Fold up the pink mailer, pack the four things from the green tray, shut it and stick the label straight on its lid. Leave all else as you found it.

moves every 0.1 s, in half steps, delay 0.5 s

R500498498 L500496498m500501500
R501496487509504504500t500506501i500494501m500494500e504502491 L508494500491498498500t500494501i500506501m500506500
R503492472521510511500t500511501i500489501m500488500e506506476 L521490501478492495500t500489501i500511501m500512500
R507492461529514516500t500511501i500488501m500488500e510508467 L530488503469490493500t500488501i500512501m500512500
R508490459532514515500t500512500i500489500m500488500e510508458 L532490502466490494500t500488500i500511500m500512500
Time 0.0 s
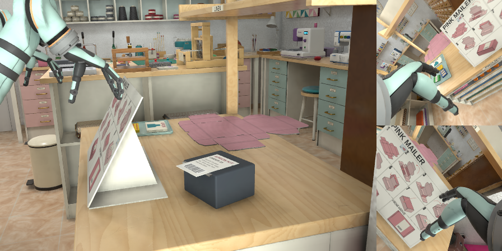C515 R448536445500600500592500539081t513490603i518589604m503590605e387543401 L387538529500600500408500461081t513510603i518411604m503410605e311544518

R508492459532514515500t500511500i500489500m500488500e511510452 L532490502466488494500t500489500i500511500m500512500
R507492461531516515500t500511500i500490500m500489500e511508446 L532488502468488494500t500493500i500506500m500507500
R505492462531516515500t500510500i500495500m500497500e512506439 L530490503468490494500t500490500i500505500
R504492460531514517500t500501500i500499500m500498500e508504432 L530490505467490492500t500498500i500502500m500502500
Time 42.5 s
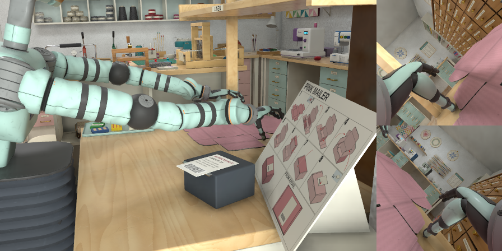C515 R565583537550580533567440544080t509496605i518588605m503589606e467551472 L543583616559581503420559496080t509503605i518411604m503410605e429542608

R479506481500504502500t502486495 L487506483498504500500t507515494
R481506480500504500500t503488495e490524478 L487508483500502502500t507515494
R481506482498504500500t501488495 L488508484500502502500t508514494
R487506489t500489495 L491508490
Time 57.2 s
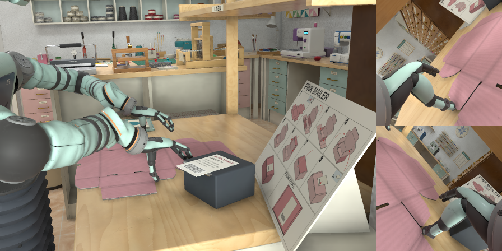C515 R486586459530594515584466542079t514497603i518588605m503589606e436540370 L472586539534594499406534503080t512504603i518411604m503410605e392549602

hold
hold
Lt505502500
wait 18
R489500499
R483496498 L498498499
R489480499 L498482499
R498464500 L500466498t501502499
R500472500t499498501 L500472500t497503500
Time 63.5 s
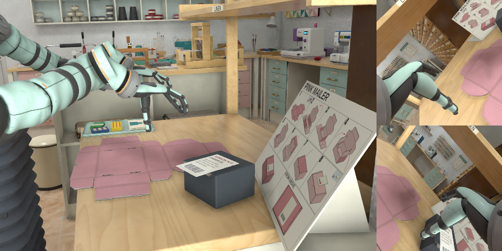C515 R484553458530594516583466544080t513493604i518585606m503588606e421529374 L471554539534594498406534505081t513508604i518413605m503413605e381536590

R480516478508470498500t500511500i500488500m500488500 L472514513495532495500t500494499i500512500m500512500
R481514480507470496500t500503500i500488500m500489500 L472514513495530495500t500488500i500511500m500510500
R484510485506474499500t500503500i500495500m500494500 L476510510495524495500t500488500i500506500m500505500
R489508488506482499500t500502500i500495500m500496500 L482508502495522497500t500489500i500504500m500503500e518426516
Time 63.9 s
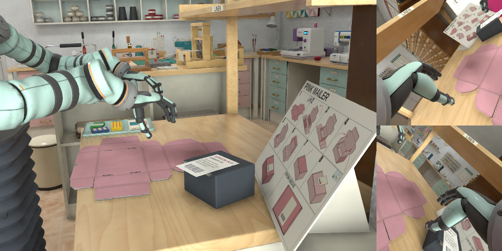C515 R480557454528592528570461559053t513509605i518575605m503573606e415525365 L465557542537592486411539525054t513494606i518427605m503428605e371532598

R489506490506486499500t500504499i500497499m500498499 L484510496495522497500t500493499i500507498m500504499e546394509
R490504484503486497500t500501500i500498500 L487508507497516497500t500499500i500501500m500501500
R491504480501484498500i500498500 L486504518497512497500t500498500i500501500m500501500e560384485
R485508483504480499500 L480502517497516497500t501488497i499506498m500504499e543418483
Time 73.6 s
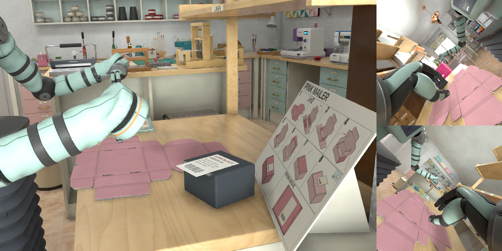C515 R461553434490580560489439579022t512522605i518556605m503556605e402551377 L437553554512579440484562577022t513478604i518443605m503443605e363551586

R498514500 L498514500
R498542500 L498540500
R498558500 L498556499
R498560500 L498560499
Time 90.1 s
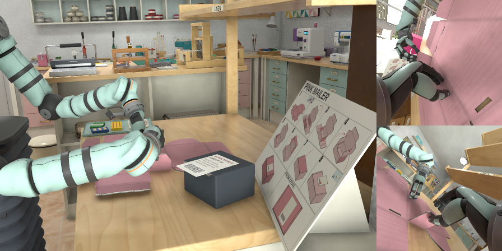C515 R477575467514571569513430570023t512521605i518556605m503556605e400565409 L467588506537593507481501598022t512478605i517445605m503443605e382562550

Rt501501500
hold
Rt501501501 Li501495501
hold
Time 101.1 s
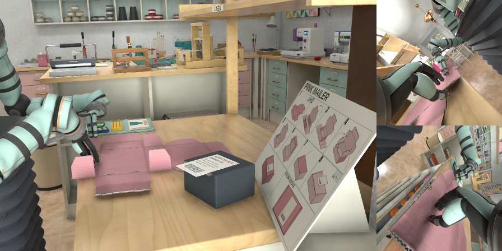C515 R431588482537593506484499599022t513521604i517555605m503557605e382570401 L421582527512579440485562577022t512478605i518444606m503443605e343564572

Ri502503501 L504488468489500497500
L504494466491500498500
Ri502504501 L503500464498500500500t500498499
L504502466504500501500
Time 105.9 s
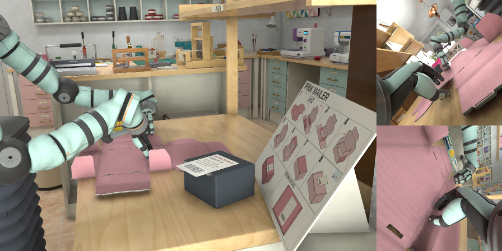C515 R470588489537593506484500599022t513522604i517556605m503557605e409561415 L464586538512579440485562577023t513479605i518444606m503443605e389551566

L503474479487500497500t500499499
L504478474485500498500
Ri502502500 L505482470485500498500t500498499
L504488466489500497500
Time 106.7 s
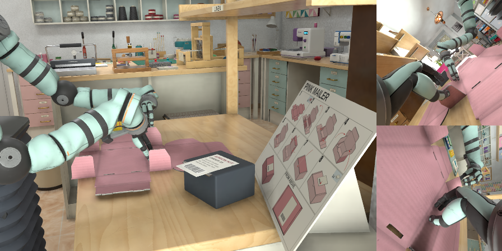C515 R470588489537593506484499599022t513522604i517556605m503557605e409561415 L466576529513571431486570570023t513479604i518444606m503443605e389553564

L500500494502500500500
hold
hold
L501500487515500502500t500501501
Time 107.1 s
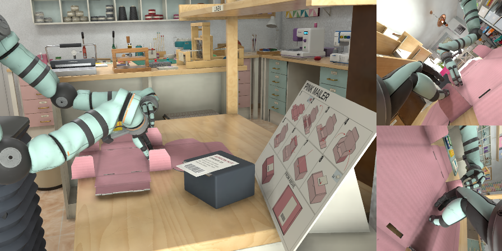C515 R470588489537593506484499599023t513522604i518556605m503557605e409561415 L467575522514569429487573567021t513477604i518444606m503443605e389554560

Ri501502501 L504504474530500505500
L503508470537500507500
L503510472537500507500t500501500
L504510474536500505500
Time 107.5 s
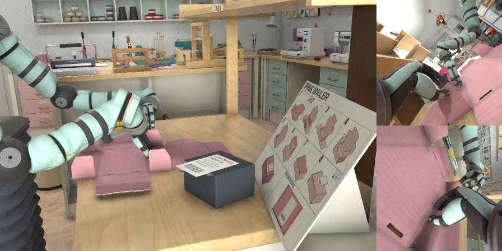C515 R470588489537593506484499599023t513522604i518556605m503557605e409561415 L467575520514569429487572568021t513477604i518444606m503443605e390554559

L504512474536500505500
L502516477537500507500
L503518479537498507500
L503522481536500505500
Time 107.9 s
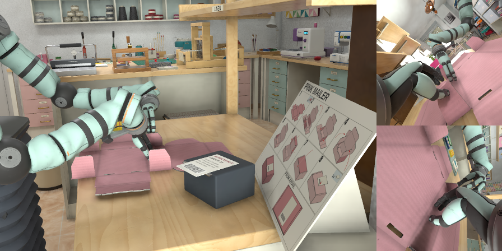C515 R470588489537593506484499599023t513522604i518556605m503557605e409561415 L468578516510584447484554582022t513478605i518444606m503443605e390554559

R499502496 L502516483532500506500
R499480496497500503500 L499472494519500503500t500500499
R499454496498500507500 L498428507
R499440496496500517500i500499500 L494416518496500499500e508480523
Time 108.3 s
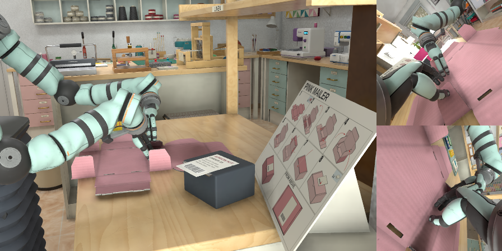C515 R470588489537593506484499599022t513522604i518556605m503557605e409561415 L469582512505596472482528594022t513478605i518444606m503443605e393552559

R500442494495498530500i499499499 L491426523490500500500
R502446491495500536500 L490456527493502514500t500500501
R503452489495500536500 L493482531502504526500
R509464479495500536500 L494498532506504532500
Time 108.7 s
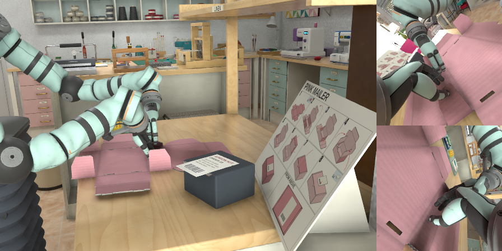C515 R470585489535593505484500599023t513522604i519558606m503557605e410560414 L469580510502600492481509598022t513478604i518444606m503443605e398548558

R513478468495500538500 L494508532506504532500
R514490457495498536500 L491510531506504532500
R515496453495498536500 L491508531507502529500
R517500451493498537500 L493502520504502517500
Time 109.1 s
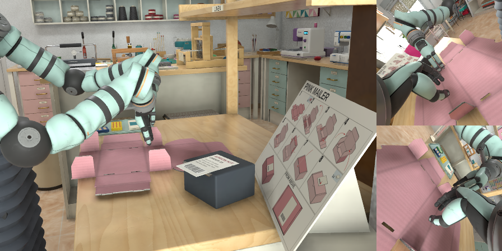C515 R470573487514599502484500599023t513522604i518557605m503557605e420552415 L468568515495599488481511598022t513478604i518444606m503443605e399543564

R515500453494498532500
R507498471497500519500
L498498499
hold
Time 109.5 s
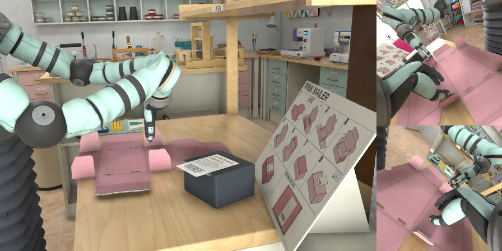C515 R472570480485599498483500599023t513522604i518557605m503557605e428543414 L466570523471595493482502598022t513478605i518444606m503443605e405536564

hold
hold
hold
R500510492 L497508503
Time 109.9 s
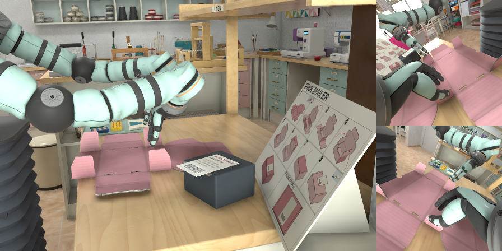C515 R475570472466594494483500598023t513522604i518557605m503557605e433535415 L465570525466594494483500599022t513478605i518444606m503443605e407533564

R501520485 L496520507
R499524488 L495524505
R498524492 L497522503
R497524497 L496524501
R498522499 L496522499
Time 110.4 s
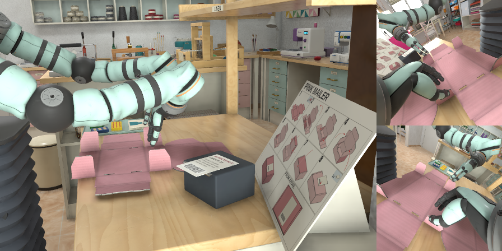C515 R475571472466594494482500598023t513522604i518557605m503557605e433535415 L465571525467594494483500599022t513478605i518444606m503443605e407533564

R498512499 L498512499
L498502500
hold
hold
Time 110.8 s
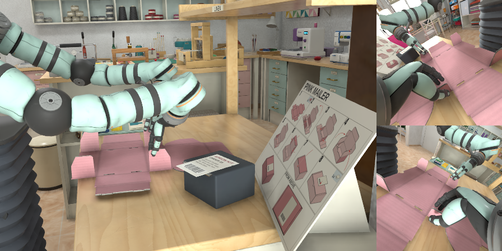C515 R475577469466594494482500598023t513522604i518557605m503557605e432537415 L465577526467594494483500599022t513478605i518444606m503443605e406535563

hold
hold
Rt500504500i500496500m500495500 Lt500494500i500506500m500504501
hold
Rt500504500i500496500m500495500 Lt500494500i500506500m500505500
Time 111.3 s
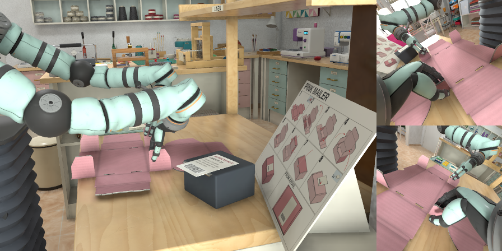C515 R475580469466594494483500598023t513522604i518557605m503557605e432538416 L465579526467594494483500599022t513478605i518444606m503443605e406536562

Rt500503500i500496500m500495500 Lt500494499i500507499m500506499
Rt500503500i500496500m500495500 Lt500494500i500506500m500506500
Rt500503500i500496500m500494500 Lt500495500i500506500m500505500
Rt500504500i500495500m500494499 Lt500496500i499505500m500505500
Rt500504500i500495500m500494499 Lt500496500i499503500m500506500
Rt500504500i500495500m500496500 Lt501487495i499509496m500504498
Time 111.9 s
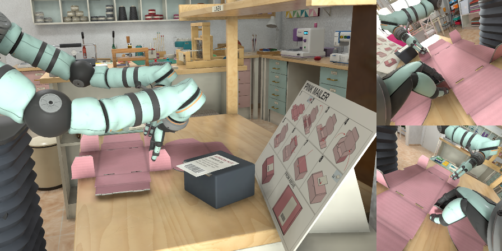C515 R475579469466594494483500598014t513525604i518553605m503552605e432538416 L465579526467594494483500599011t513472605i518450606m503448606e406536562

Rt500499500i500495500m500500499 Lt503474487i499516491m501507495
Rt501507498i500496498m500497498 Lt505466479i498522487m501510493
Rt502520492i499489494m501493496 Lt505468481
Rt504531484i498483490m501489494 Lm501511494
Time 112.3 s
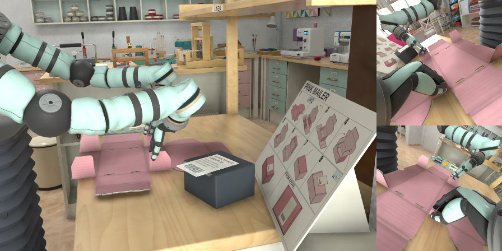C515 R475579469466594494483500598005t513529604i518548605m503545605e432538416 L465579526467594494483500599001t513468605i518455606m503454606e406536562

Rt504531483i498483490m501487493 Li498523488
R496496501i498482490m500486493
R495498503 L497498497
R495500503500500494500i498483490e493510506 L497500495502500493500
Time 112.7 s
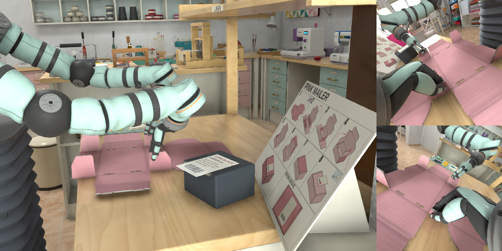C515 R475580469466594494482500598001t513530604i518543605m503545605e432538416 L465580526467594494483500599000t513465604i517456605m503455605e406536562

R492500502502500483500 L493500496504500483500
R489502499504500474500 L489500497506500474500
R487502497504500468500 L487500497507500469500
R483502498504500468500 L484500496506500468500
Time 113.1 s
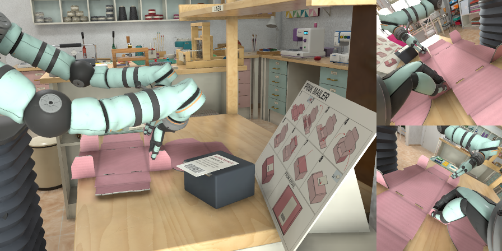C515 R475579470466594494483500598000t513533604i518542604m504544605e432538416 L465580526467594494483501599000t513466604i518456606m507455605e406536562

R483502498506500468500 L483502496504500466500
R483504498506500466500 L483504496504502466500
R481504499506500466500 L483504496506502466500
R481506499506498466500 L481506497506500466500e449542500
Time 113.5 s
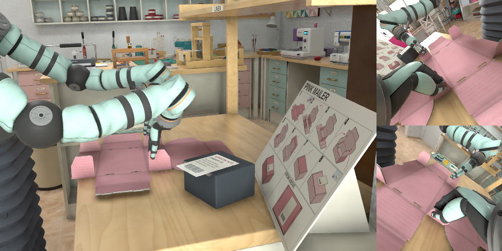C515 R474579470481598497482500598000t513532604i517542604m504543605e428542413 L464579525481598497482500598000t513466604i518457606m507456604e402540565

R479506499506498468500 L478506495506500468500e446542497
R477508498504500468500 L478508493506500468500
R475512498504500468500t505530483i499484491m500488492 L476512494506500468500t506468481i498521488m497511494
R473516499505500470500e435538497 L474514494507502469500
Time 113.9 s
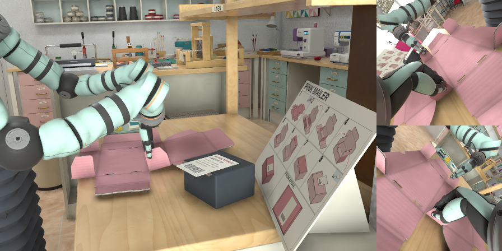C515 R472579470507600501483500598000t513532604i517542604m504543605e420551406 L462579524507600501483500598000t513466604i518457605m507456604e392547569

R471518499504500474500e434536500 L471518493506502474500
R473522499503500481500 L471522493503500481500
R474524496503500487500 L474524494501500487500
R483520496500500494500 L481520497500500494500
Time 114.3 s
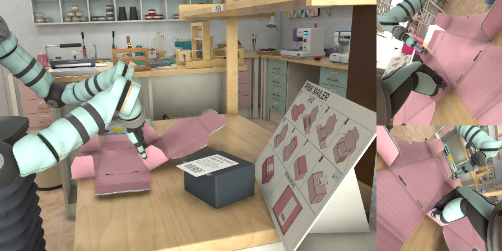C515 R468579470531595505482500598000t513532604i517541604m504543605e409558402 L458579523531595505482500598000t513466604i518457605m507456604e380555570

hold
R498504499
hold
hold
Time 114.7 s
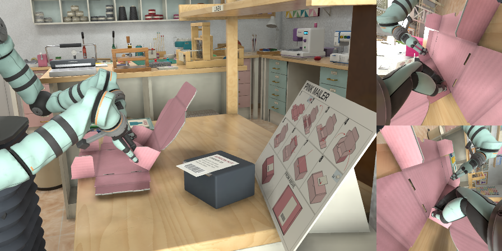C515 R462582470548587509482500598000t512533603i517542604m503543604e396566401 L453582522548587508482500598000t513466604i517457605m507456604e367562568

Rt503516493i500491496m501494497 Lt504482493i499512495m498506497
Rt500499500i500499500m500499500 Lt501500500i500501500m500501500
Ri500501500m500501500 Lt500501500i500499500m500499500
Rt500499500i499502500m499502500 Lt500501500i501498500m501498500
Rt500499500i500503500m500502500 Lt500501500m501498500
Rt500498500i500503500m500503500 Lt500502500i500496500m501497500
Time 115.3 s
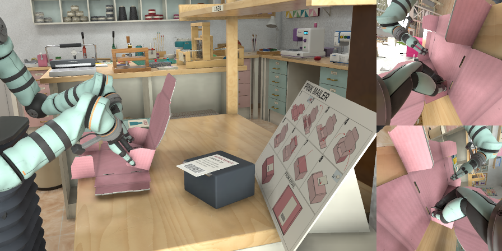C515 R460584469550586509482500598000t512533603i517542604m503543604e392567400 L451584521550586509482500598000t513466604i517457605m507456604e363564567

Rt500492500i500510500m500510500 Lt500508500i500490500m500491501
Rt501491501i500512501m500512501 Lt500511500i500487500m499490501
Ri500511501m500510501 Lm497491501
Rm500506501
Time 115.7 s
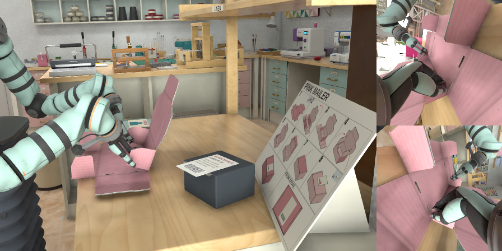C515 R461584469549587508482501598001t512530604i517543604m503544604e392567400 L451584521549587509482500598001t512469605i517456606m507455604e363564567

Rt500498500
Lm499499500
Lm499499500
hold
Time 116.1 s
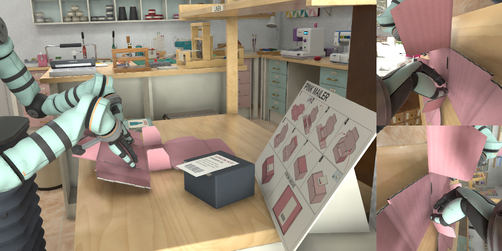C515 R460584469549587509482500598016t512524604i517552604m503553604e392567400 L451584521549587509482500598015t512475605i517448605m507446605e363564567

hold
hold
R498496500 L498496499
hold
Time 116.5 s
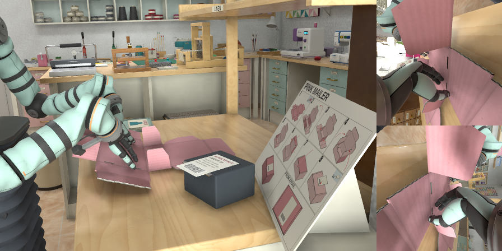C515 R461584469549587509482500598025t513521605i517558605m503558605e392567400 L451584521549587509482500598025t512480605i517442605m504442606e363564567

L498496500
hold
R484494496500500502500 L485494498500500502500
R460488489500500506500 L460490496500500506500
R444486483498500509500 L441486494499500511500e471502509
R440486482499500511500 L436486491499500511500
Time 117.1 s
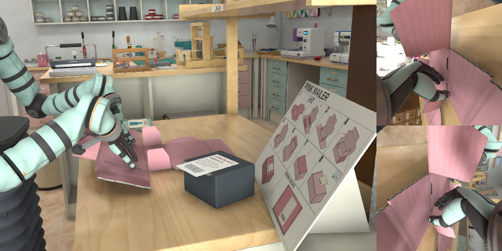C515 R460584469549587509482500598025t513520605i517558605m503558605e392567400 L451584521549587508482500598026t512480605i517442605m504441606e363564567

R438488484499500513500e476502479 L438486493499500511500
R440488484497500513500e477500481 L438488493497500513500
R440488484497498513500e478498477 L438488493497500513500
R440488484497498511500 L438486493499500511500
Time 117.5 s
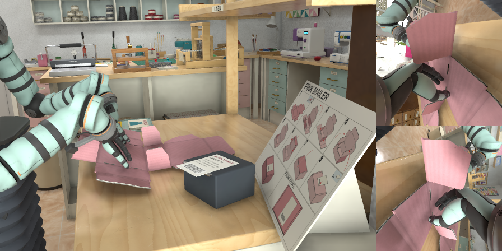C515 R455583468546588508482500598026t513520605i517558605m503558605e390567398 L446583521546588508482500598026t512480605i517442605m504441606e361564569

R453490487498500509500 L451490494498500509500
R478494493 L477494498
hold
hold
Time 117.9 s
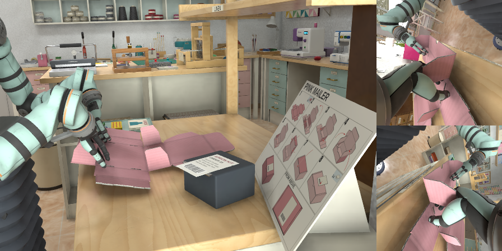C515 R442580464539592507482500598026t513520605i517558605m503558605e384567393 L432581519539592507482500598026t512480605i517442605m504441606e354564571

hold
hold
Rt500506500i500496500m500495500 Lt501494500i500505500m500506500
hold
